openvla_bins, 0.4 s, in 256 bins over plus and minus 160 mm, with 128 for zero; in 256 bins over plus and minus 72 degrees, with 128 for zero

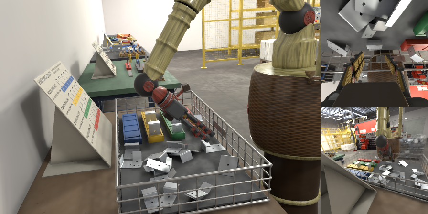R 159 87 996, 75 58 33, -18 -29 94, 72. Base. Camera 500, -6 -95 -31

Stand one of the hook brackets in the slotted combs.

128 135 130 128 128 128 139 128 128 128
